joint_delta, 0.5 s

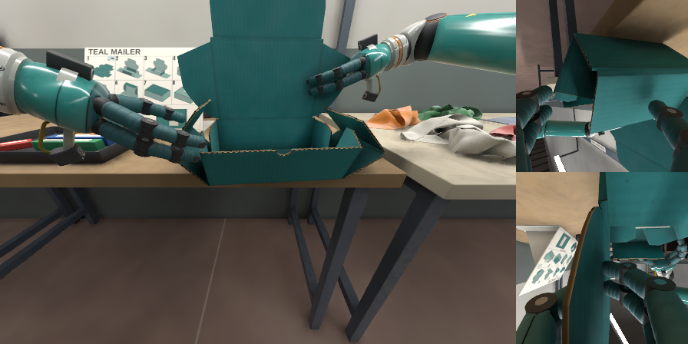R joints 75 48 -25 62 -58 80 14, 624 -126 954, 1 93 -36, -100 -1 -6, 0, tips 0 -7 145, 12 7 146, -12 7 146. L joints 84 92 -86 136 -25 -9 1, 453 118 896, 49 -77 -41, 87 46 17, 103, tips 0 59 148, 12 -60 148, -12 -62 149. Torso joints 407. Base. Head 0 28. Camera 190 0 963, 88 0 -47, 0 -100 0

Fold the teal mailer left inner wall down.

R499501501503500498500501t500524485i500479489m500483492 L473449523497557403479516t500510498i500492499m500495498 T499 B500500500
